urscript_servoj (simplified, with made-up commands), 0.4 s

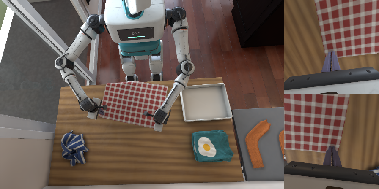R joints 70 46 -75 83 77 -89 -41, 522 -295 822, -1 0 -100, 97 -24 -1, 4. L joints 77 8 -78 44 73 -85 -69, 624 106 822, 6 -1 -100, -97 24 -6, 4. Torso joints 339. Base. Camera 744 64 1899, -30 -6 -95, 3 100 -7
right: servoj([1.2291, 0.8048, -1.3132, 1.4419, 1.3432, -1.5522, -0.7177])
right: rq_move(248)
left: servoj([1.3435, 0.1403, -1.3598, 0.7676, 1.2664, -1.4764, -1.2017])
left: rq_move(247)
set_torso([0.339])
set_base([0.000, 0.000, 0.0000])

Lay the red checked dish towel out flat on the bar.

right: servoj([1.2231, 0.7456, -1.3211, 1.3661, 1.3209, -1.5285, -0.7701])
right: rq_move(241)
left: servoj([1.3214, 0.1716, -1.3579, 0.7926, 1.2511, -1.4534, -1.1745])
left: rq_move(241)
set_base([0.000, 0.000, -0.0001])
